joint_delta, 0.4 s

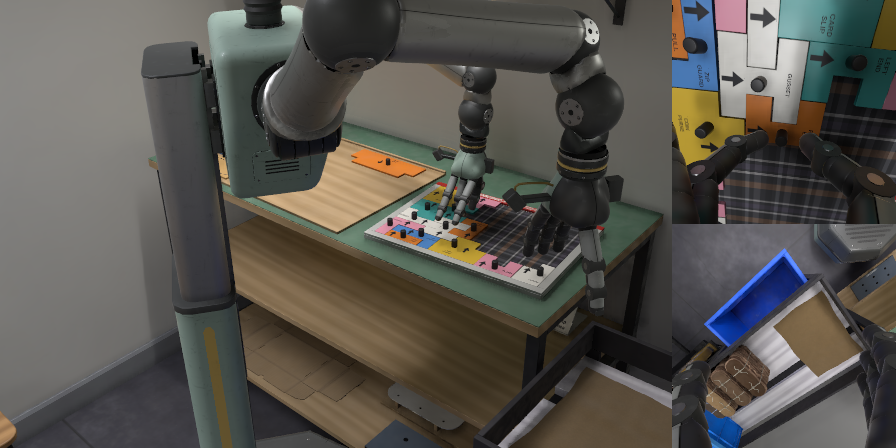R joints 3 126 -6 115 -71 31 27, 382 -501 338, 0 0 -100, 0 100 0, 126, tips 0 -75 145, 23 74 147, 0 74 147, -23 74 147. L joints 88 36 -108 97 -71 -1 11, 509 187 74, -5 -2 -100, 75 65 -5, 26, tips 0 23 145, 23 -97 134, 0 -21 146, -23 -101 130. Torso joints 804. Base. Camera -60 -1249 873, 15 86 -48, 98 -20 -5

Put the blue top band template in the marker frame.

R502504502497497506497500i500500500m500500500r500500500 L515676481629507467612501t500500500i500498498m500499500r500499499 T496 B500500500
